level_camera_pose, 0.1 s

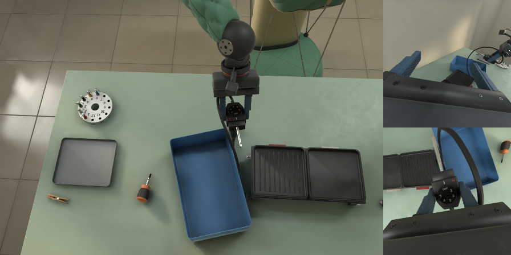R 69 824 400, 2 88 -47, -100 -1 -6, 50. L 463 701 330, -80 7 -60, -58 13 80, 110. Camera 1063, -5 91 40, 100 5 0
R517706350502588453400499494050 L616675332420507440442513580110

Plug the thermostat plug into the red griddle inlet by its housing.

R526715356501586450400500497042
